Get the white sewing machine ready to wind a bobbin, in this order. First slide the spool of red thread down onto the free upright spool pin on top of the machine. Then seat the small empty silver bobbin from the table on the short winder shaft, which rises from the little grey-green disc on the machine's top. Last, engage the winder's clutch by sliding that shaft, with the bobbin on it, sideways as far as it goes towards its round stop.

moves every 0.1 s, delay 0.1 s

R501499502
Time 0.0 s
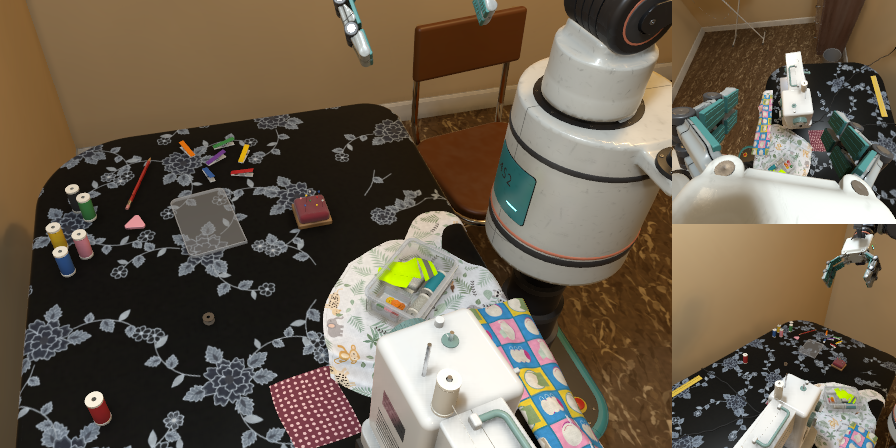C545 R525588400533566433406529483120e612511483

R497503501500501500500
R490510499501503501495
R482518498503506501500
R477525498504508501496
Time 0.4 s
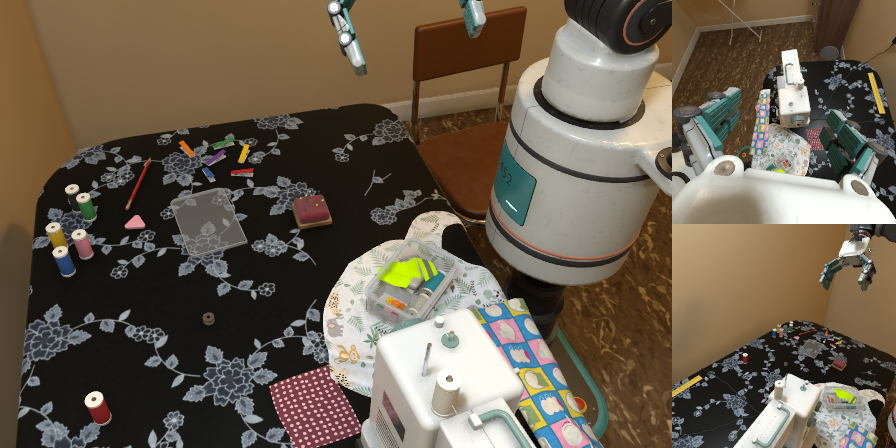C545 R522592400530567433405529486115e610511483

R473530497504509502500
R470534497504510502496
R468536497504511503500
R466536497504511503496
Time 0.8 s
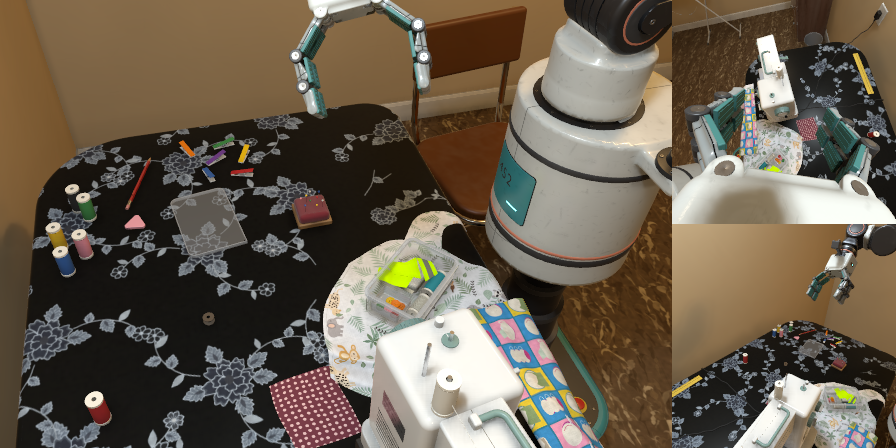C545 R508607397519572433404528502107e599512479

R467536497504511503500
R467537497504511503496
R467536497504511503500
R466536498504510504497
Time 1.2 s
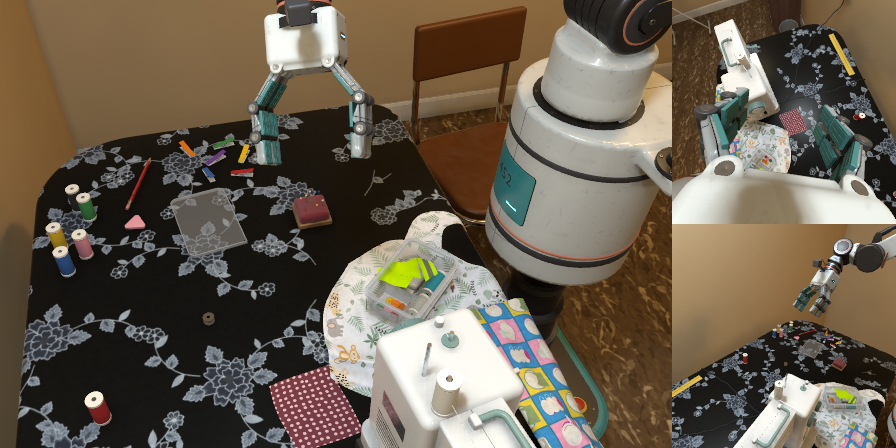C545 R491626395504576435405523521100e581516471

R466536497503510504500
R466536497502511504496
R466536497502510504500
R467535497502510504496
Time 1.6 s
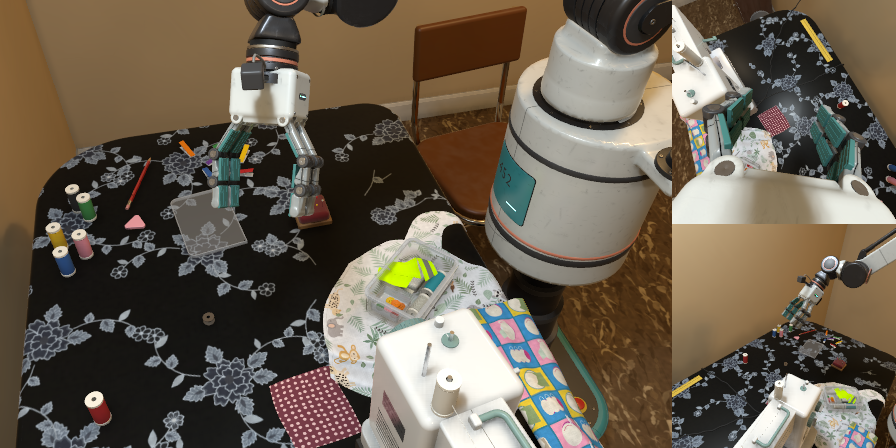C545 R477642393492578438408518535092e570521467

R467536498502510504500
R467536498501510504497
R466536497501510504500
R467536497501510504496
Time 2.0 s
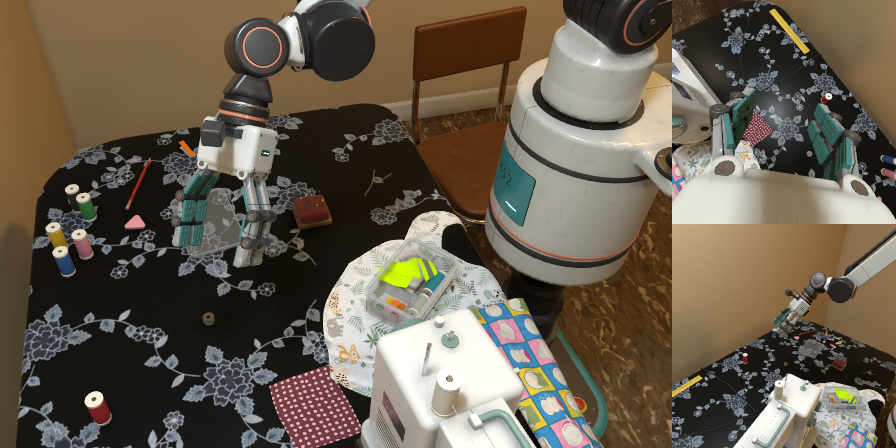C545 R462659390478578442413512549085e555531460

R467536497500509505500
R467535497500509505500
R467535498500509505500
R466535497499509505500
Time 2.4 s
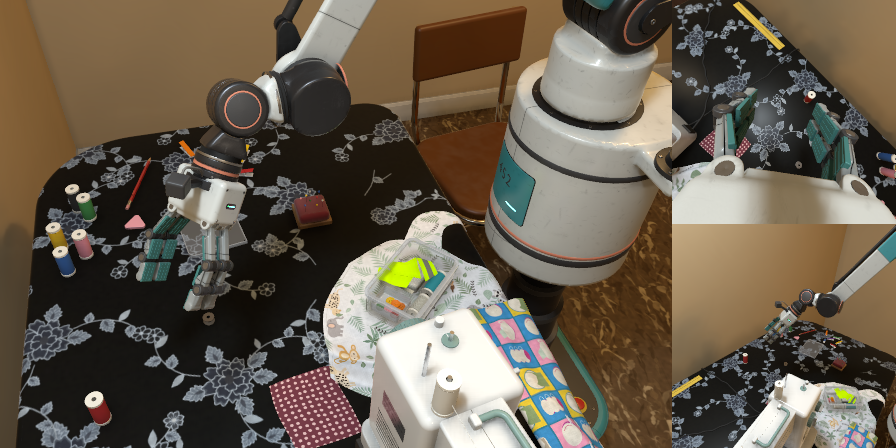C545 R446676388465576445421507560081e541544453

R466535497499509505500
R467534498499508505500
R470531498499507505500
R472528498499507504500
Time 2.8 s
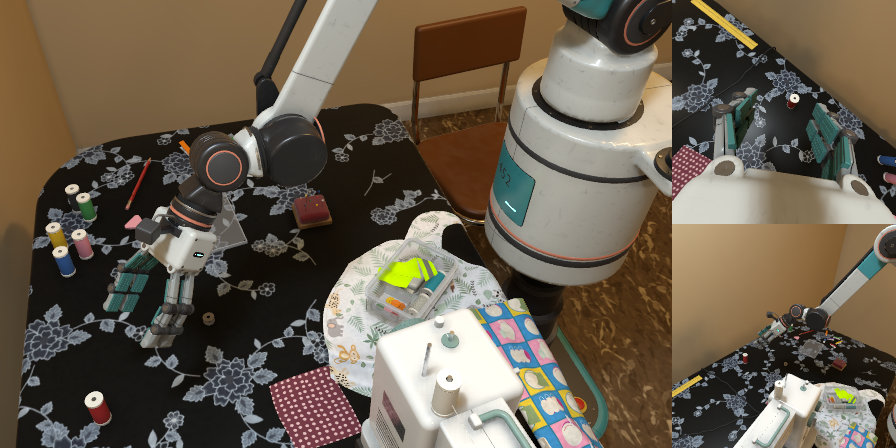C545 R431692386453572449429503570081e529561448

R477524499499506504500
R481519499499505504500
R485514500499504503500
R489511500499503502500
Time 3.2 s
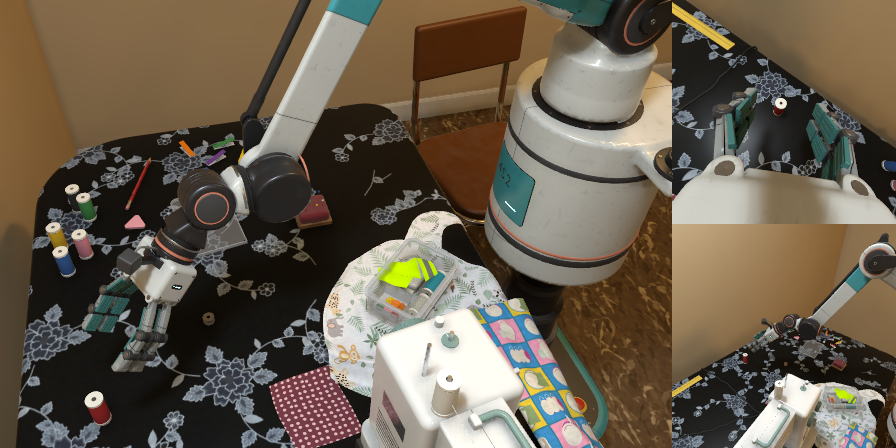C545 R421703385445568452435500576081e523574445

R493506501
R498502501
hold
hold
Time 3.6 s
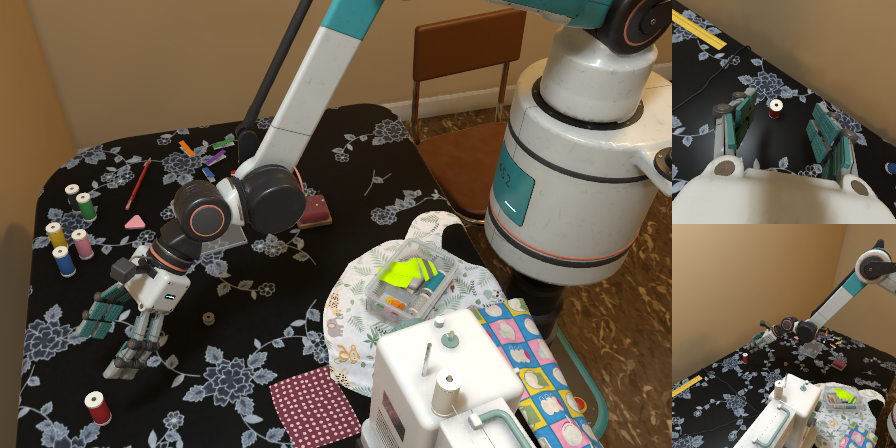C545 R418706385443567453436500577081e521579444

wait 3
R501497502
R501496502
hold
hold
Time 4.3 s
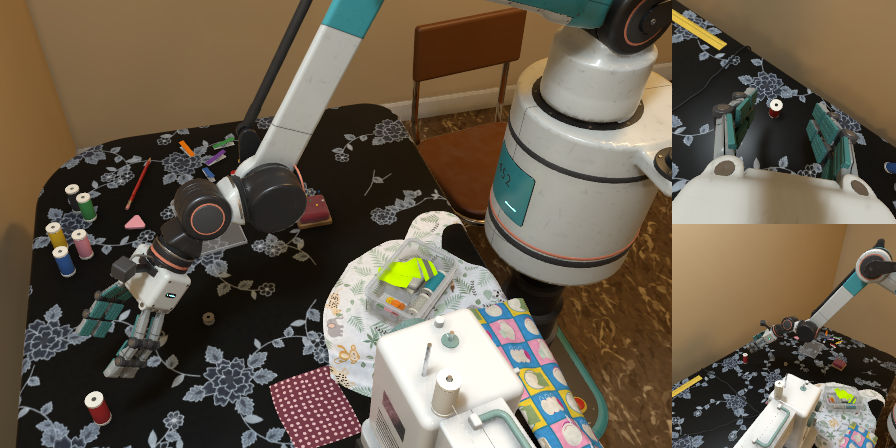C545 R418706385443567453436500577081e521579444

hold
R498504497499500500489
R496511493499500500478
R493517490
R492520488500500501483
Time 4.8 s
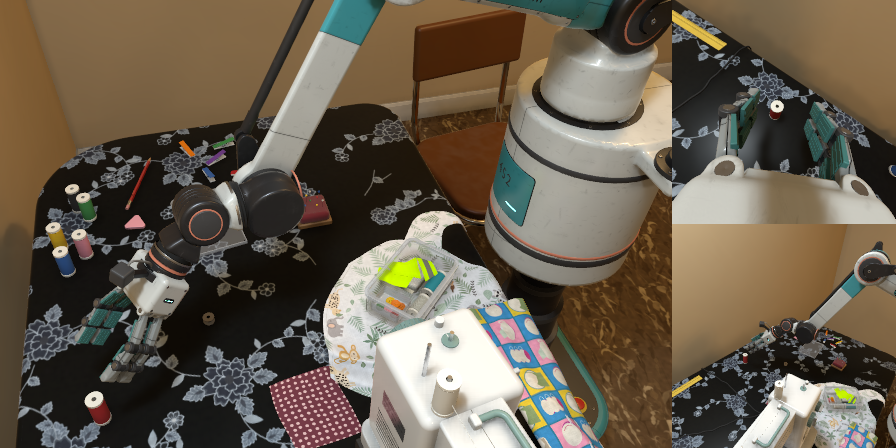C545 R417708383443567452436500577064e521582443

R492520488
R492519489
R492516492
R493513495
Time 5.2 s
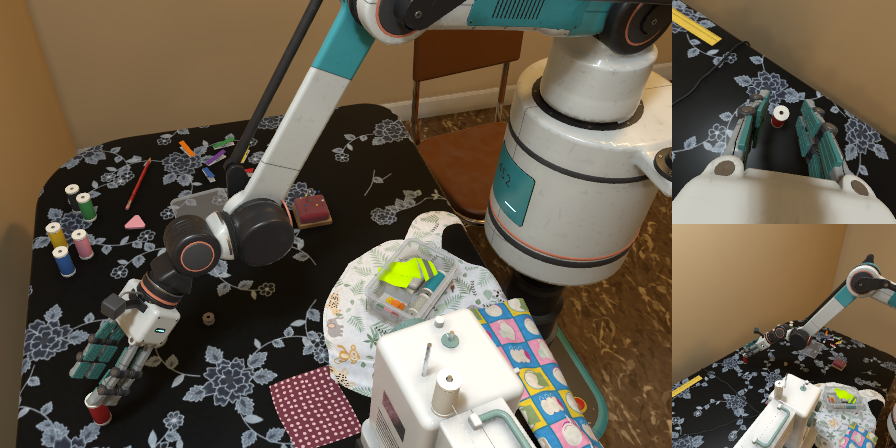C545 R413718377443567452436500577048e519594440

R495509497
R496506498
R498502499
hold
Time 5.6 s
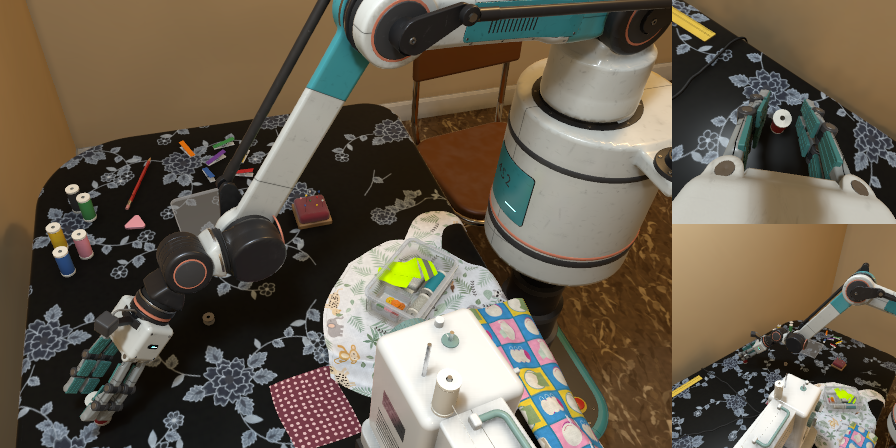C545 R410724375443567452436500577048e518600439

hold
R501498501500500500460
R501498501500500500460
R501498501500500500460
R501498501500500500461
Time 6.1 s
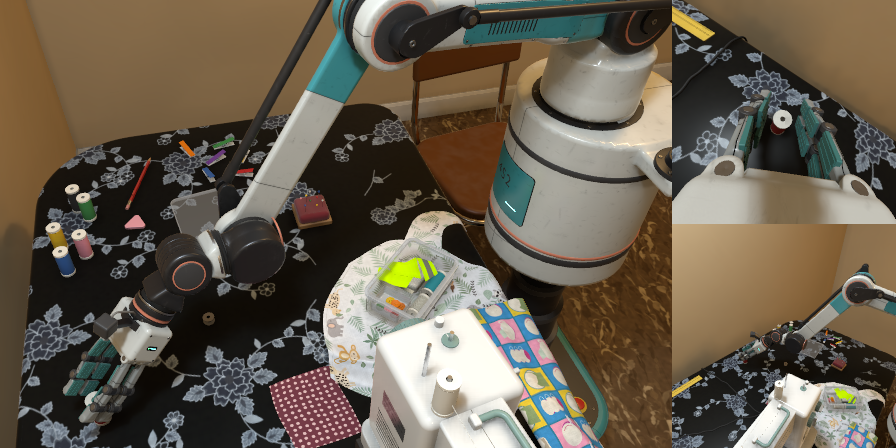C545 R410724375443567452436500577038e518601439

hold
hold
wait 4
R504489501
R510479501499499500500
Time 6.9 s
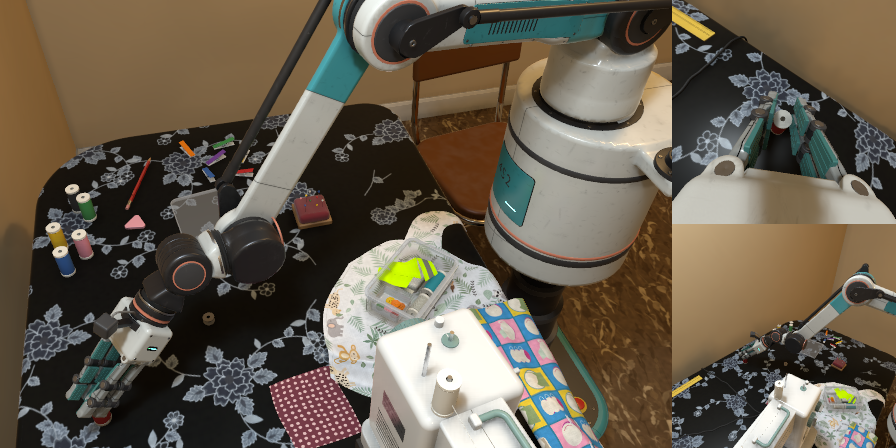C545 R410723375443567452436500577026e518601439

R518471501500497500500
R524466500500496500500
R530462499500495500500
R534459499500494500500
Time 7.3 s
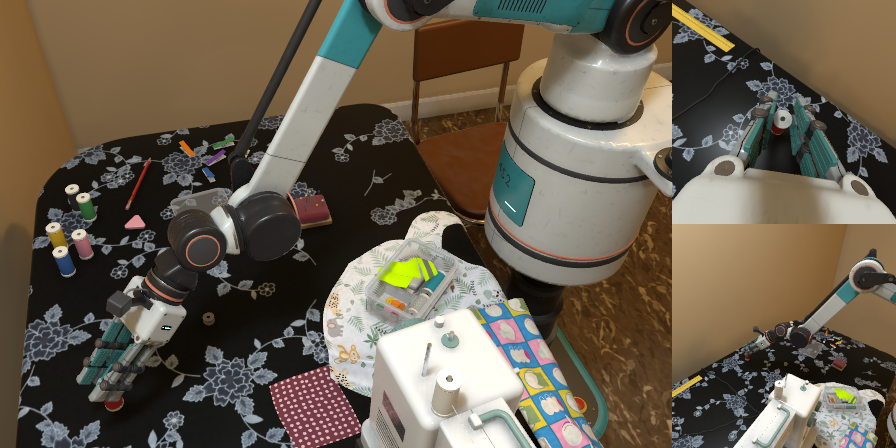C545 R419710375445567450433500574026e521587439

R536459499499493500500
R537460498499493500500
R538461498500492499500
R538462498500492499500
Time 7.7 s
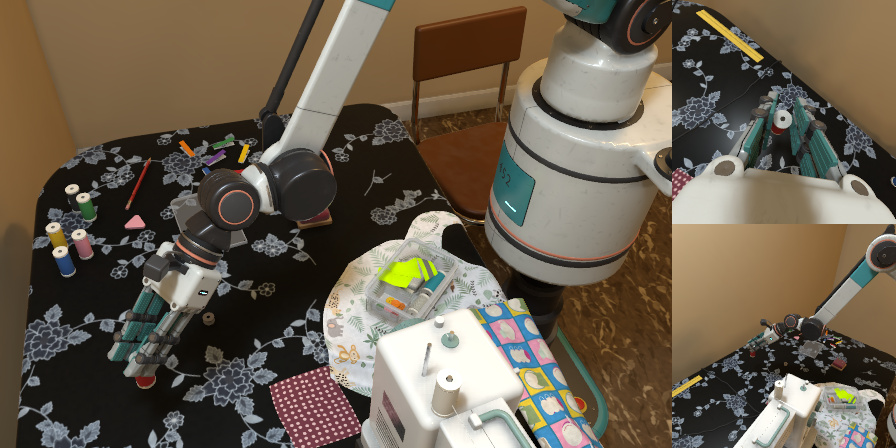C545 R438691374451567444424500565026e531563442

R539462498499491500500
R540463498499491500500
R541464498499491500500
R541464497500490500500
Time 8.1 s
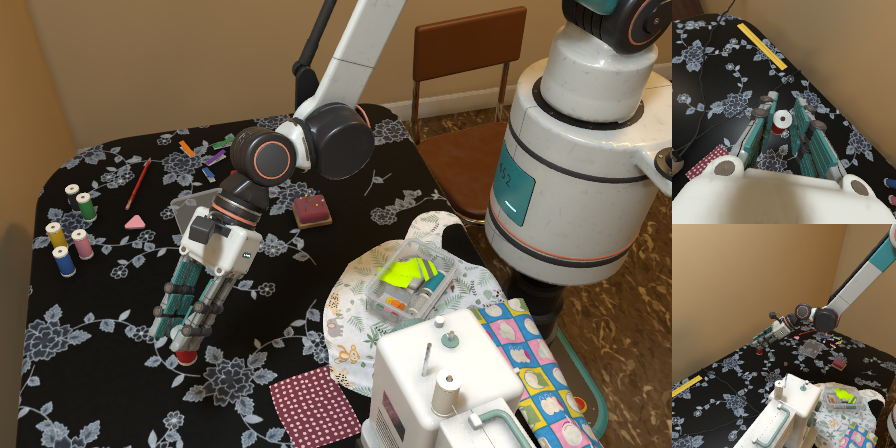C545 R455675373459567438417500555026e542546446

R542465497500490500500
R542465497499490500500
R543466497499490500500
R543467497499489500500
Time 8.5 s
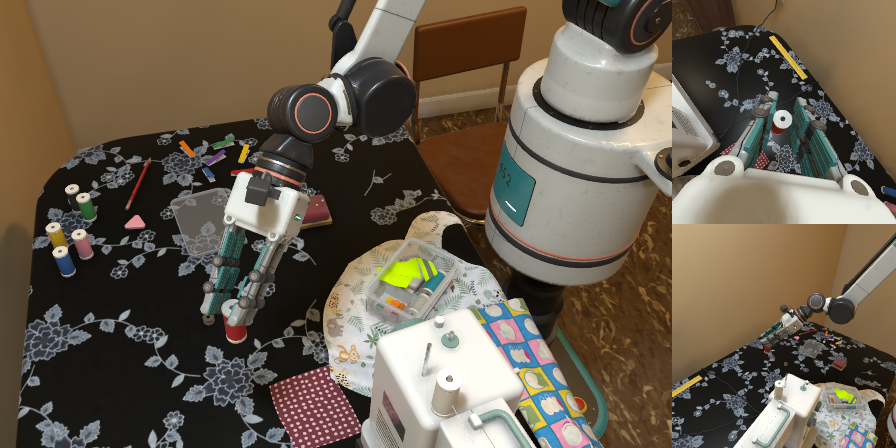C545 R472661372467567433410500544026e553536449

R544469496499489500500
R545470496500489500500
R547471495500489499500
R547472495499489499500
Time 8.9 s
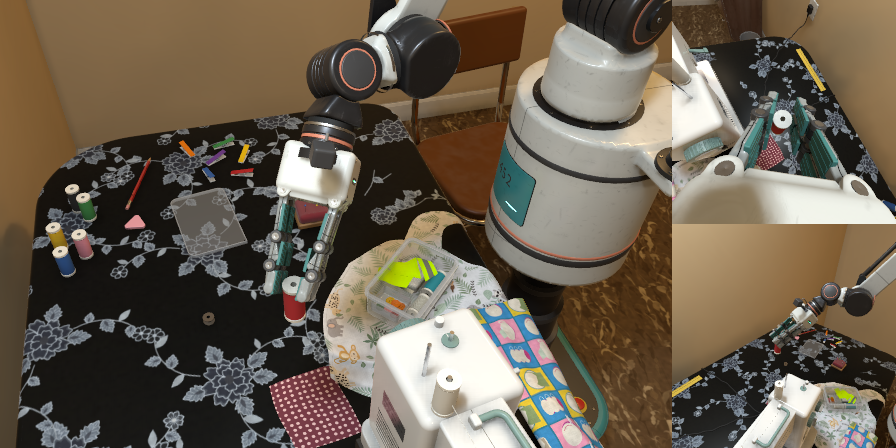C545 R494647370480567429404500526026e571523457

R547475495499488500500
R547477495499488500500
R545481494499489500500
R540486495499491500500
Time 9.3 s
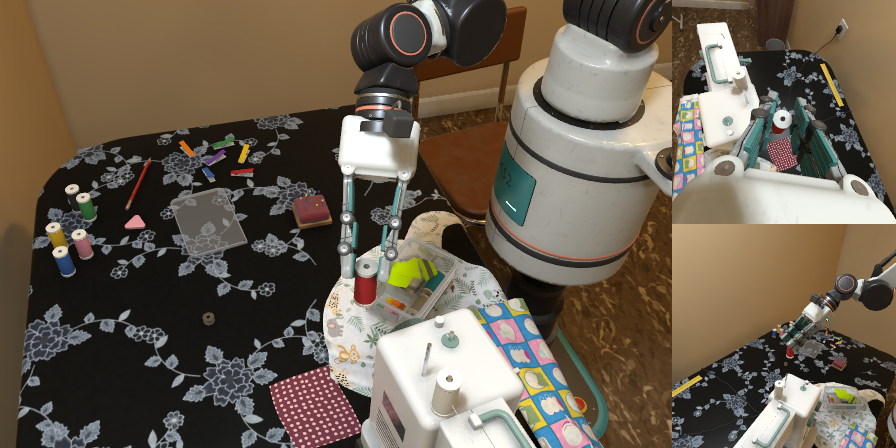C545 R513638367491567426401500511026e582518462

R534490495499492499500
R528493496500493499500
R523496497500494500500
R517497498499496500500
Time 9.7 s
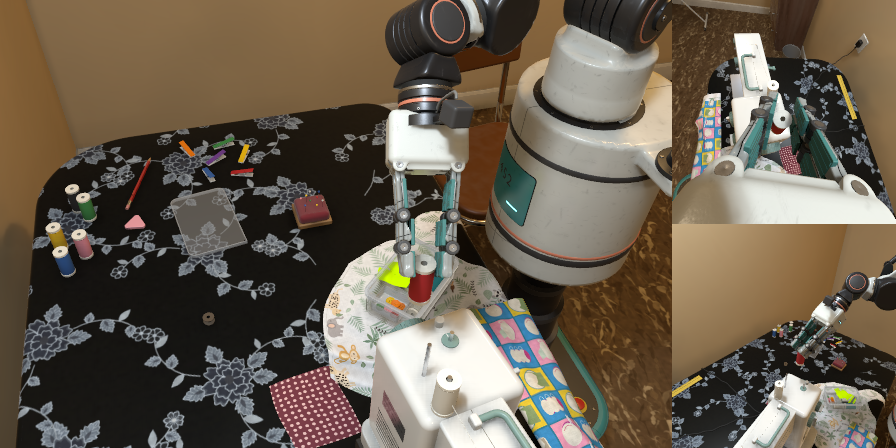C545 R528634365501567426400500499026e591515466

R510498499
R503498501500499500500
hold
hold
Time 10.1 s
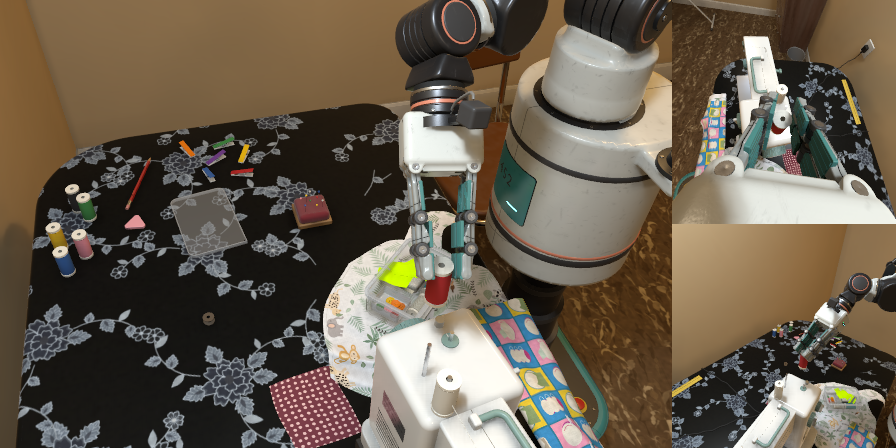C545 R530634364502567425400500497026e591515466

hold
R500499494
R498500486
R497500481
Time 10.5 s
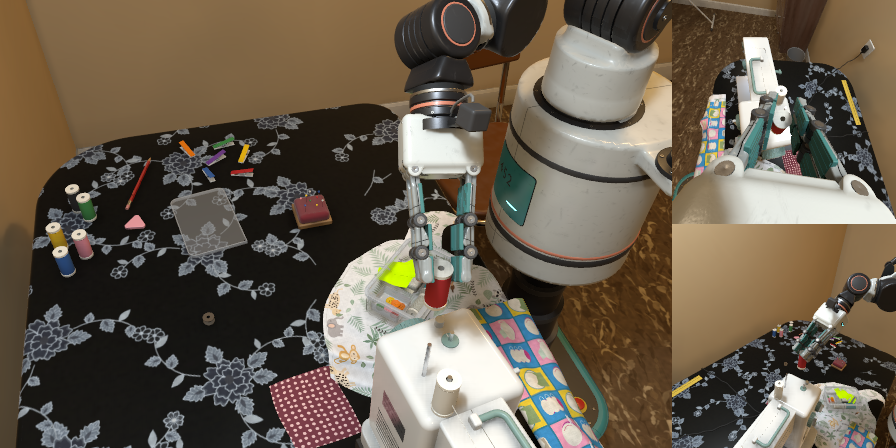C545 R530634362502566425400500497026e591515465

R497500480
R497499483
R497500486
R499502490
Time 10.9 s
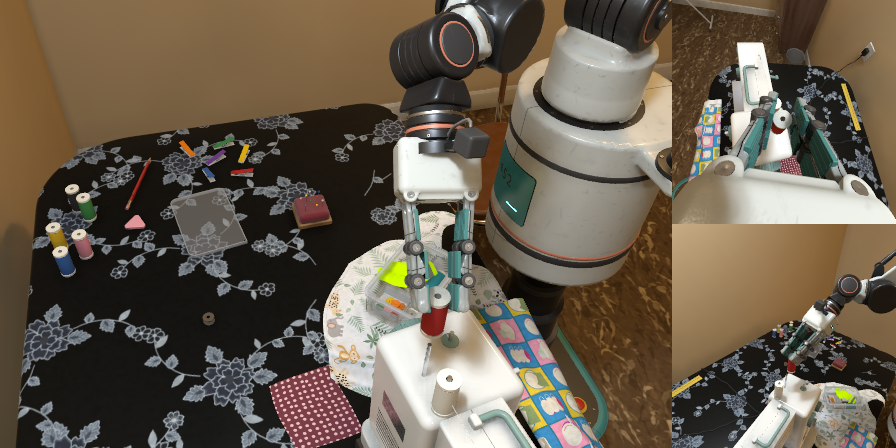C545 R528635353502567426400500497026e588516460

R500503494
R500503499
R501503501
R501503502
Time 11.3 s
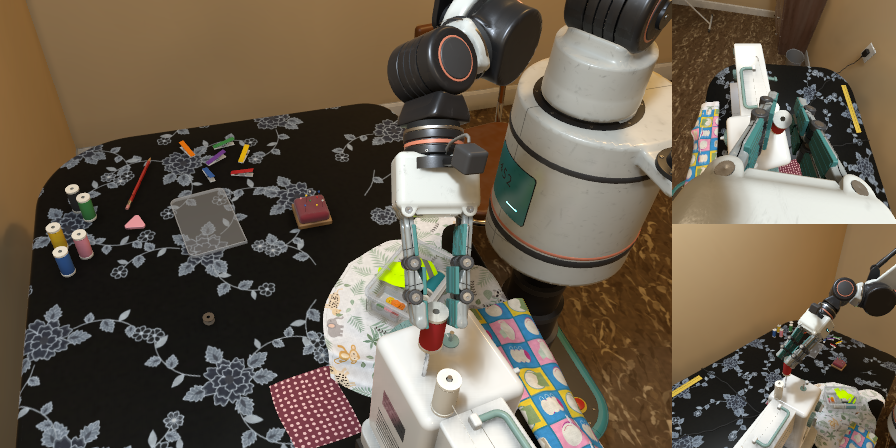C545 R528637351502566425400500497026e585518457

R501503501
R500503501
R501502501
R501501502
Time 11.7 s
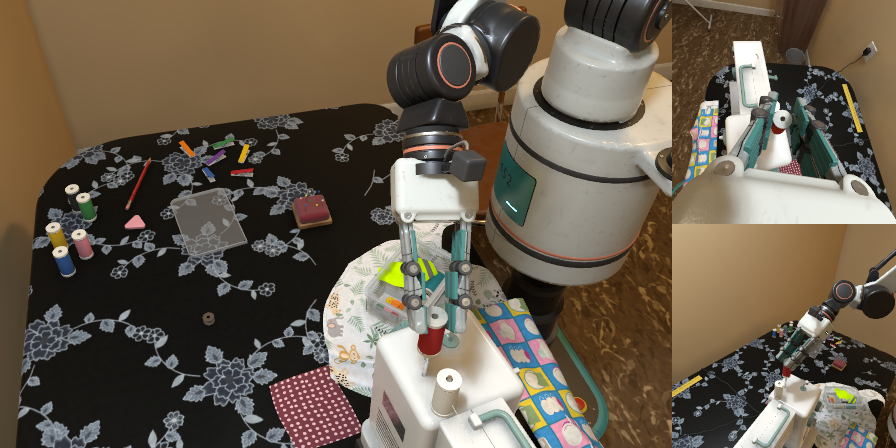C545 R528639350502567425400500497026e584518456

hold
hold
hold
R501505501
R501512501
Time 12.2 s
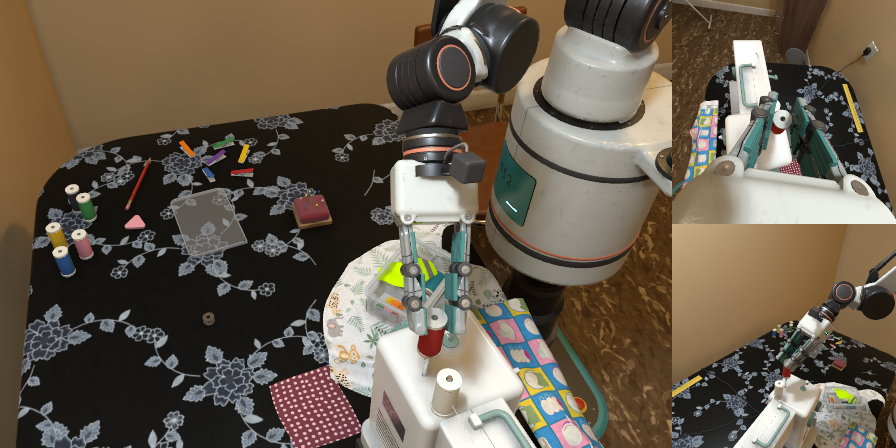C545 R528640351502567425400500497026e584519455

R500516501
R500518502
R501517502
R501514501
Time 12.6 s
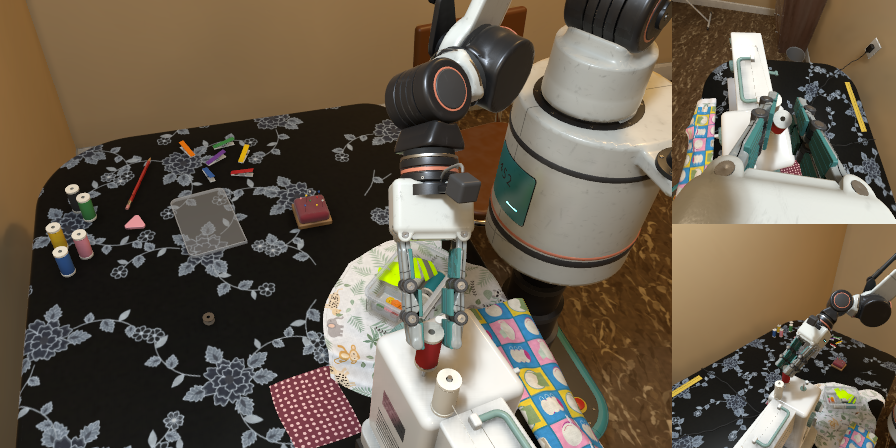C545 R528647351502566425400500497026e579522451

R501510501
R501507502
hold
hold
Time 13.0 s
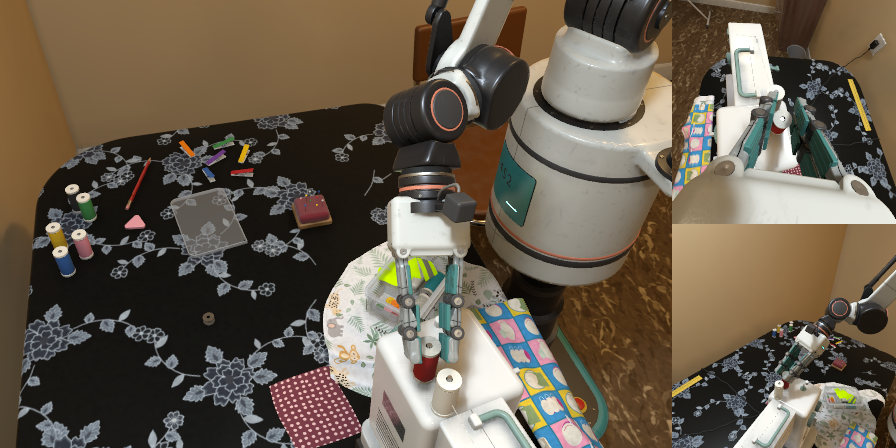C545 R528653351502566425400500497026e575525447

hold
R501498501500500500514
hold
hold
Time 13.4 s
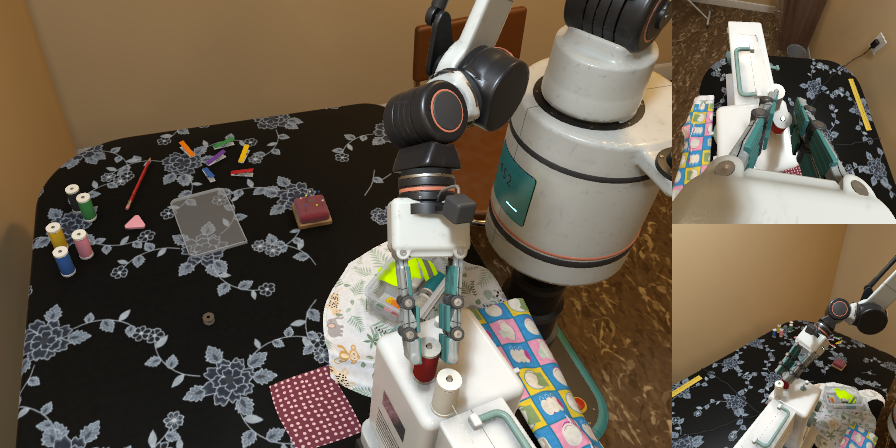C545 R528653351502567425400500497026e575525447

hold
hold
hold
R500495503
R500489506
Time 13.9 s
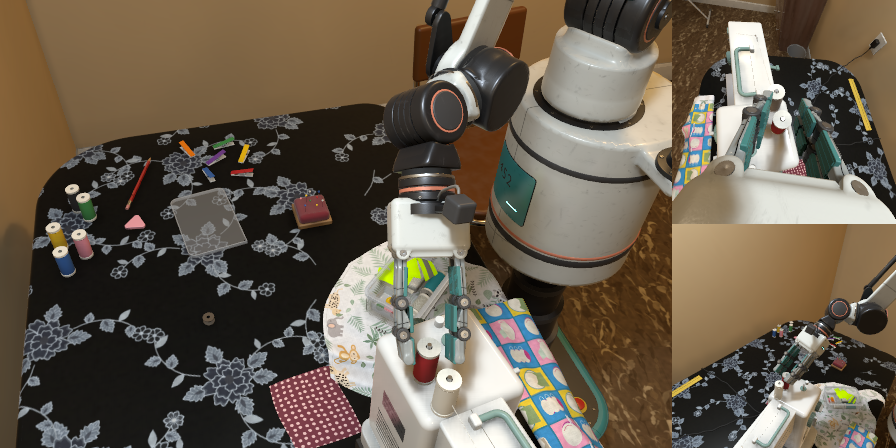C545 R528653351502567425400500497040e575525447

R501484510
R501480512
R501479512
R501481511
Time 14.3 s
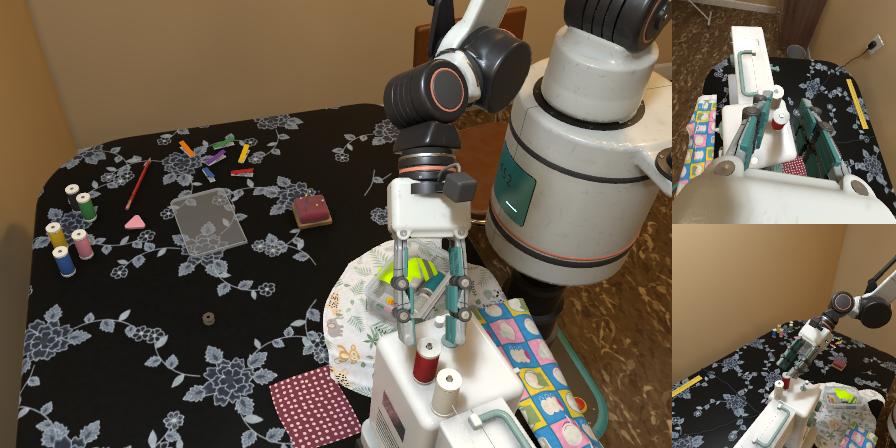C545 R528647354502567426400500497040e579521452

R501486508
R500493504
hold
hold
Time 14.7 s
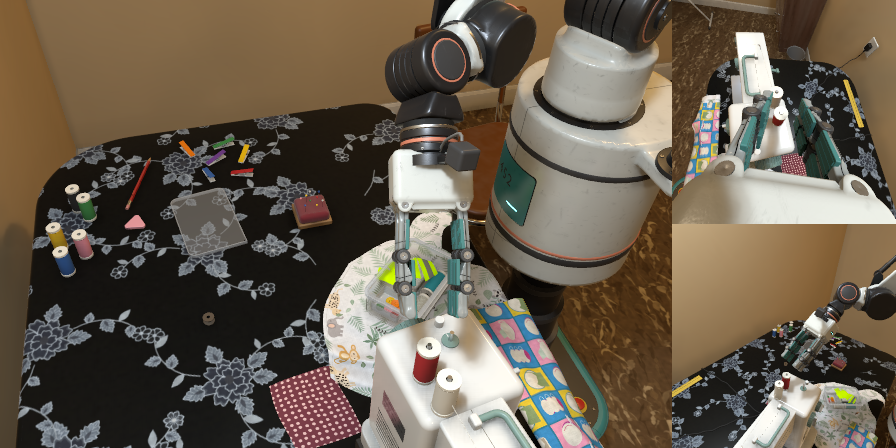C545 R528641357502567426400500497040e583518457

hold
R493502510500502500500
R485506519500503500511
R478510525500504500500
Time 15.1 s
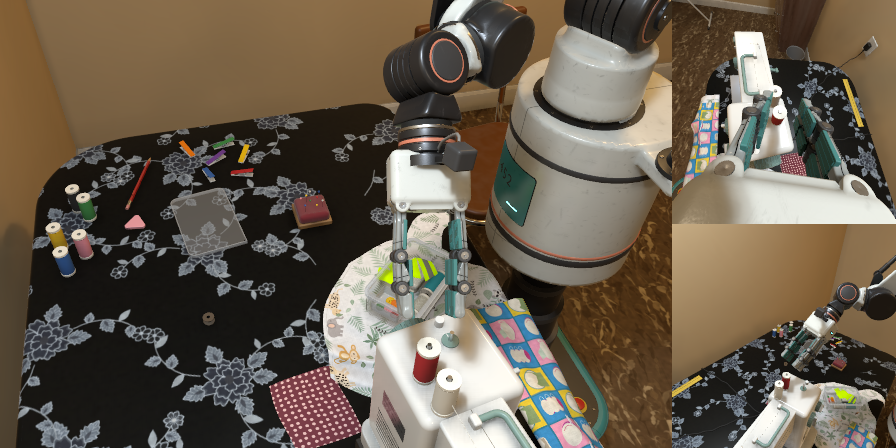C545 R526642358501567426400500498040e583518457

R473514529500505500518
R470516531500505500500
R468518533501505500509
R468520533501505500500
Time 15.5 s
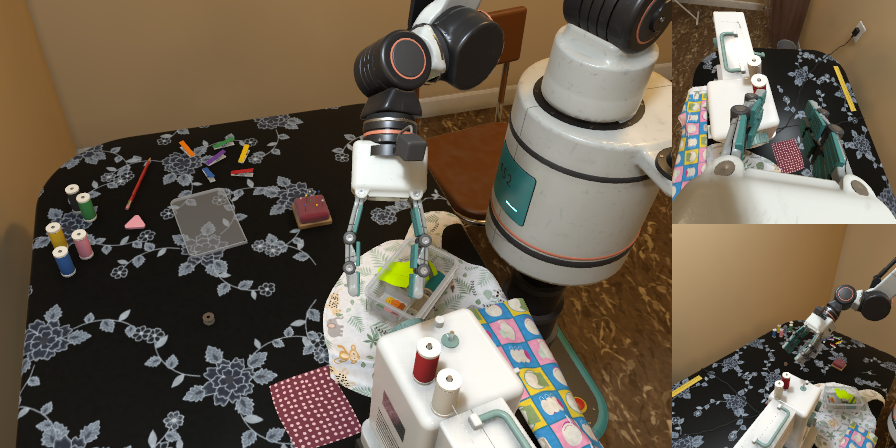C545 R514648370496566425400500505058e574521458

R468520533501505500506
R468521532501504500500
R469522531501504501505
R469524531502504501500
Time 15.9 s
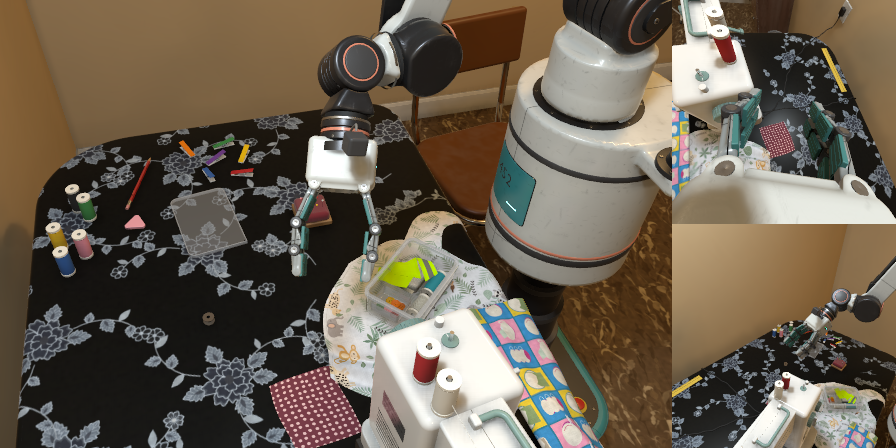C545 R499658384492567426401501512071e561527459

R469525531502503500504
R469526530501503500500
R470526530501503500500
R471527529501502500500
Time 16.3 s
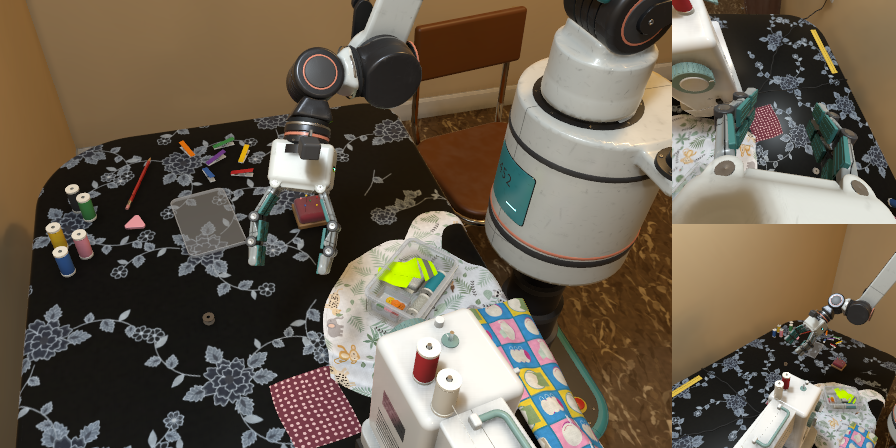C545 R485670397487567427401500517080e547536461

R471528528501502500500
R471530527501502500500
R472531526502502500500
R472531525
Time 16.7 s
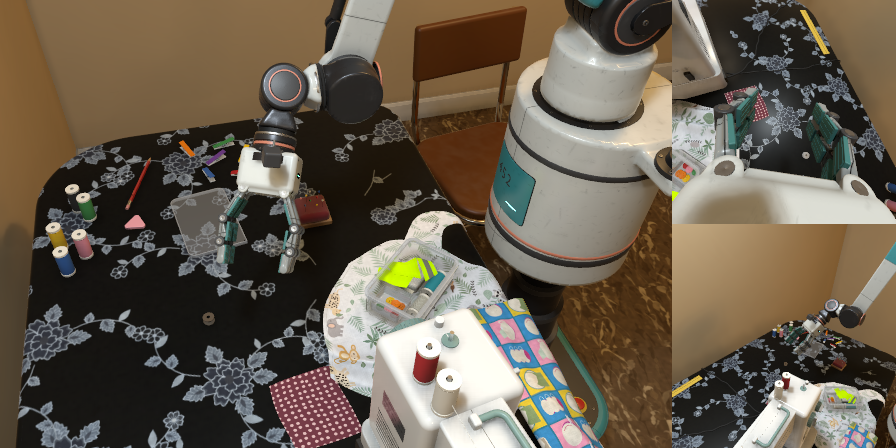C545 R471684409485568428402500520080e533548466

R473532524501502500500
R474534523
R476534522501501500500
R478531519501501500500
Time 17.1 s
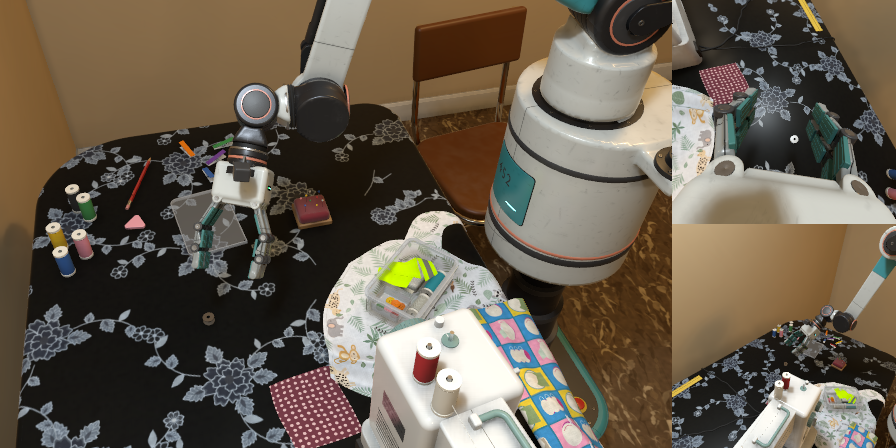C545 R458699420484568429402500522080e521563472

R481528516501501500500
R485524512501501500500
R488520510
R491516508500501500500
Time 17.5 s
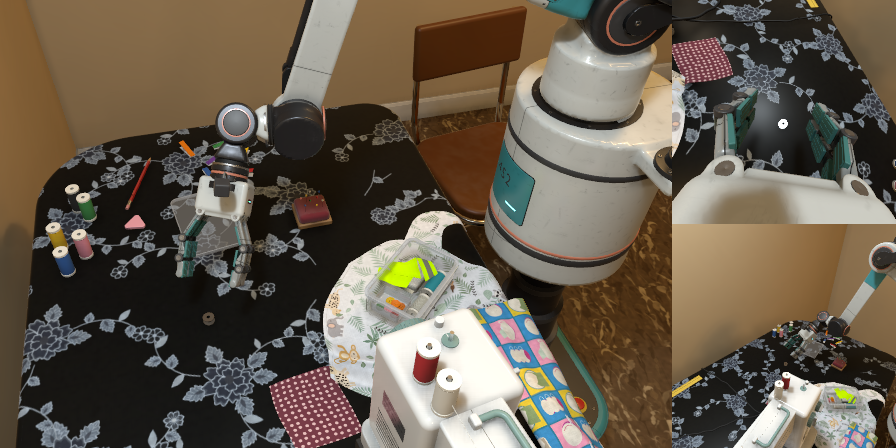C545 R449713427483569430403500523080e514577476

R494512506
R497506503
hold
hold
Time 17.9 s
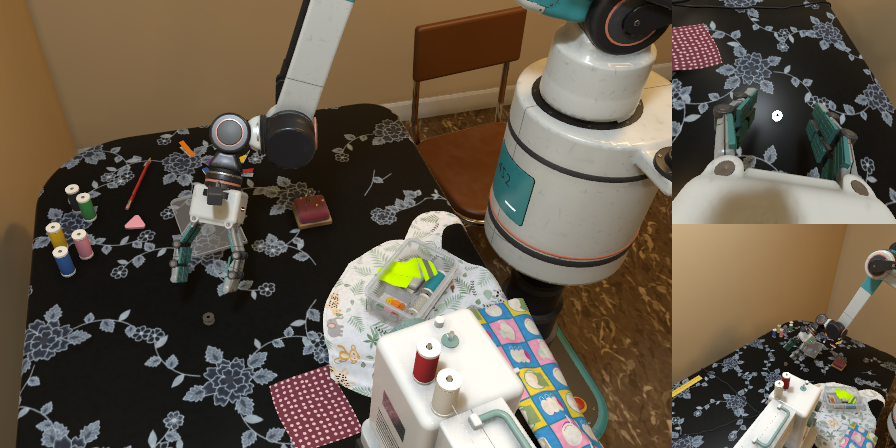C545 R446719429483569430403500524080e512583477

hold
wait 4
R501499499
hold
hold
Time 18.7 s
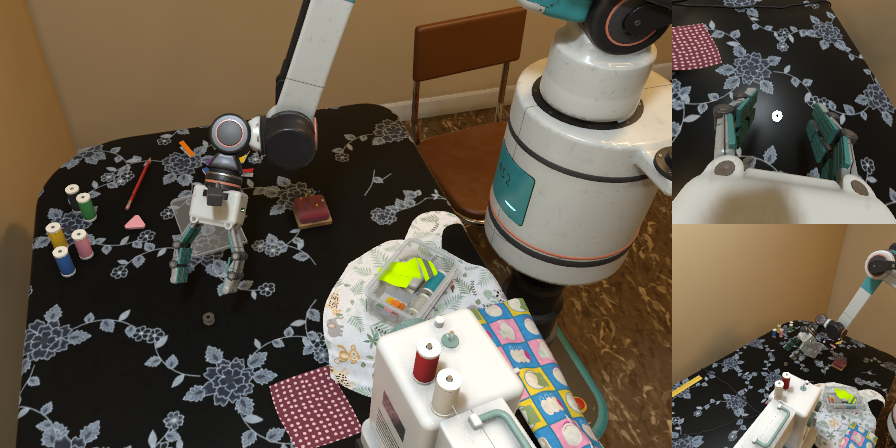C545 R446719429483569430403500524080e512583477

R501498501
R501499500500500500477
R501505496
R501513492500500500460
R500518490501501500460
R500519490501500500467
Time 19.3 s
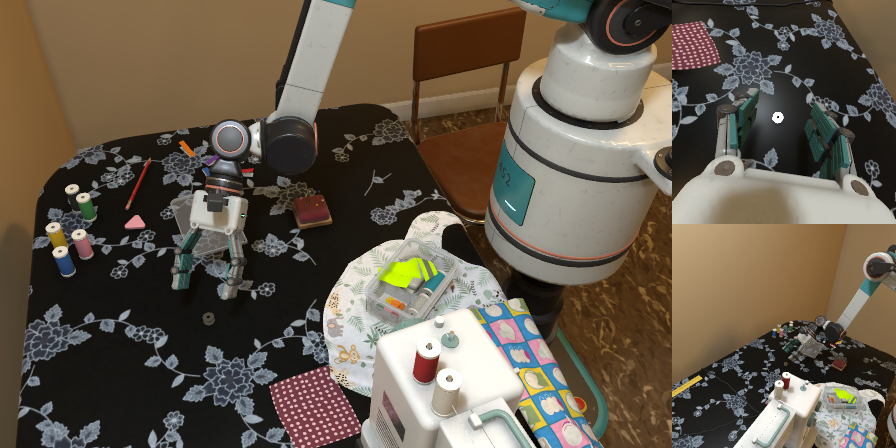C545 R446722427483569430403500524068e511586476

R500517492
R500515495
R500511497
R500506498
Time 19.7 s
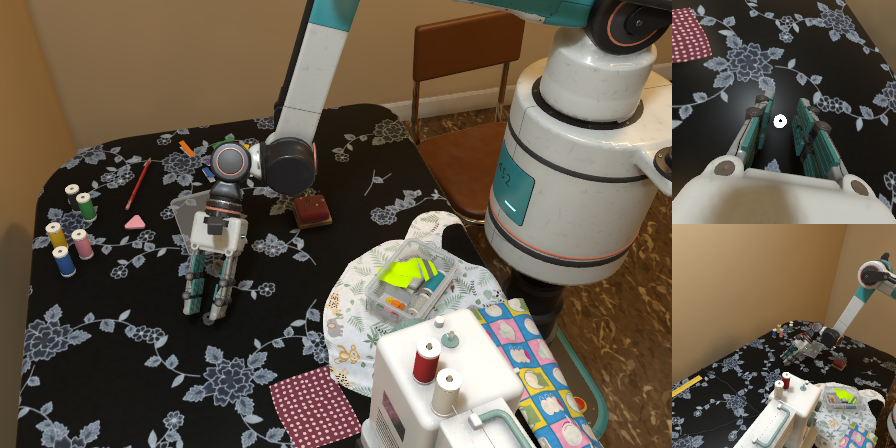C545 R446730423483570430403500524035e509594473

R501502499
hold
R501499500500501500465
hold
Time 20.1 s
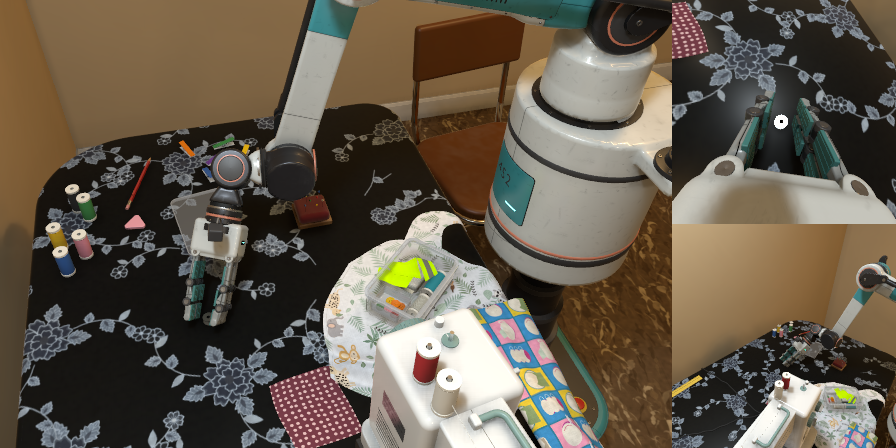C545 R445732423483570430403500525035e509596472

hold
hold
hold
hold
R503488500
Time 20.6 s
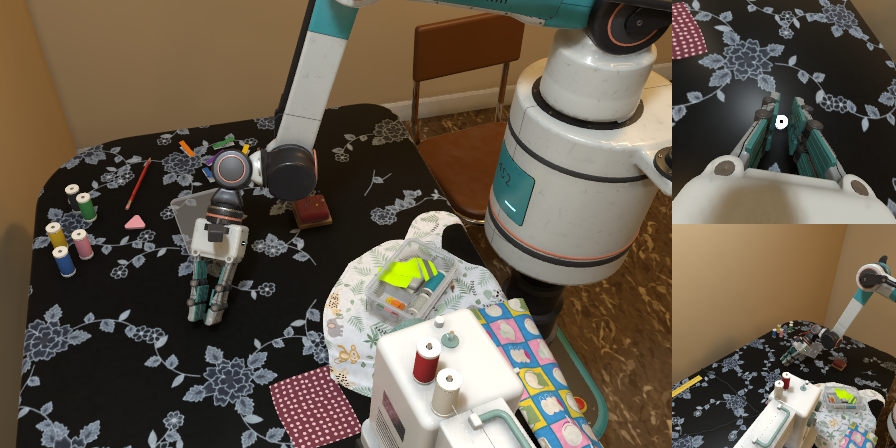C545 R445732423482570431403500525019e509596472

R505477498
R511470495500499500500
R516465492
R521460489500498501500
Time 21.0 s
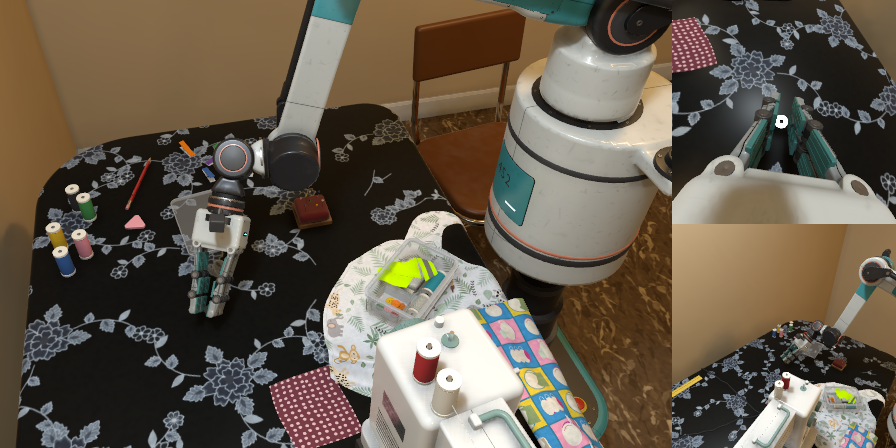C545 R448724422483570431403500525019e511587471

R526457486
R529458485499498500500
R531459484499497500500
R532461483499497500500
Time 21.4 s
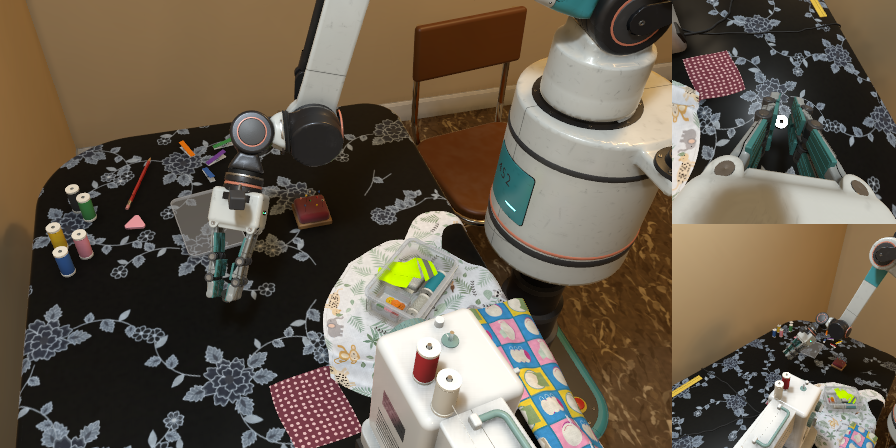C545 R461704415484570430402500522019e521564467

R533462482499497500500
R533463481499496500500
R535464481500496500500
R536465481500496500500
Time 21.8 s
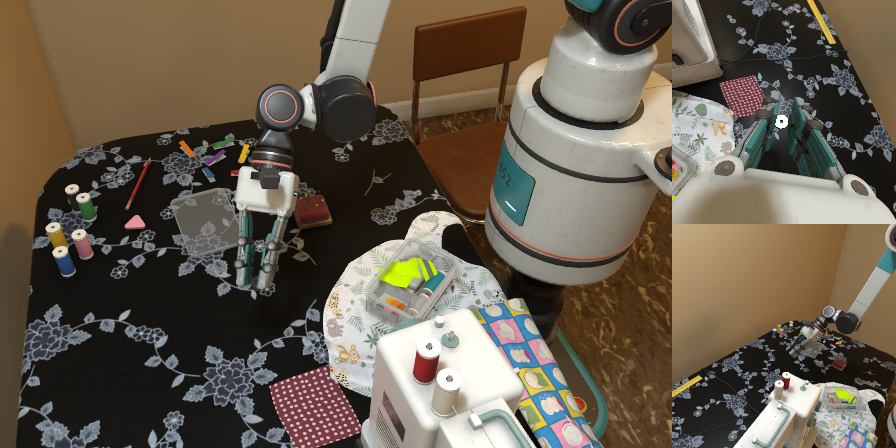C545 R475688407488570430401499516019e534548463

R536466480499496500500
R536468479499495500500
R537470479499495500500
R539471479499495500500
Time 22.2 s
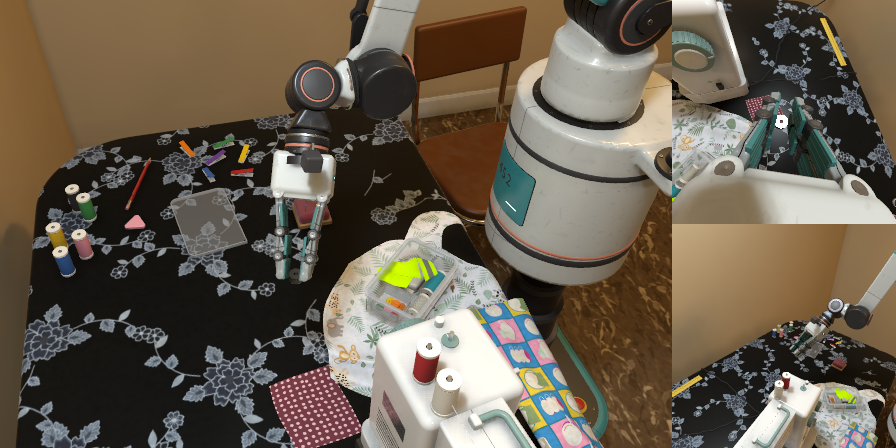C545 R492673398493570429400499510019e549535460

R540472478499494500500
R540474477499493500500
R540476477499493500500
R540479476499492500500
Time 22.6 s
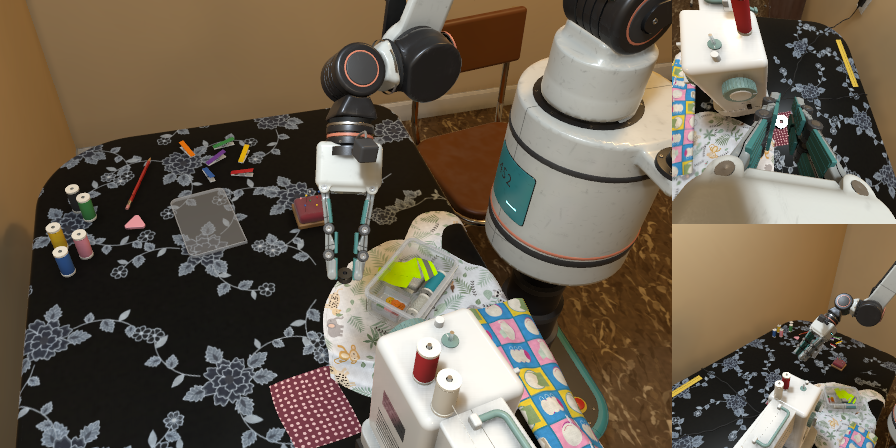C545 R507663388498570429400499502019e560528458

R540482476499492499500
R538486477499492499500
R534490479499493500500
R528494482499494500500
